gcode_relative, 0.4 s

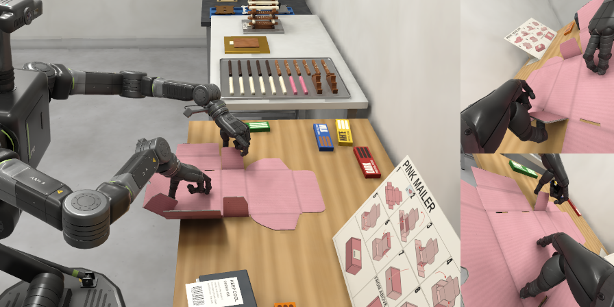R 516 -42 17, 0 -2 -100, 82 57 -1, 96, tips 17 -12 123, 23 104 125, 6 107 125, -10 40 66, -21 39 59. L 666 126 47, 20 -22 -95, -64 71 -30, 29, tips 16 -16 107, 16 -76 108, 6 -44 74, -10 -40 66, -21 -39 60. Base. Camera 609 -1194 896, 2 84 -54, 100 -3 0

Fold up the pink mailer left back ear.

T1 G91 G1 X-0.3 Y-0.2 Z0.2 A0.3 B0.4 C0.2 S95.8
T1 M100 (thumb) -2.6 -1.0 0.0
T1 M100 (middle) 0.2 -1.1 0.0
T2 G91 G1 X-0.1 Y-50.6 Z-5.6 A3.9 B3.3 C0.2 S28.1
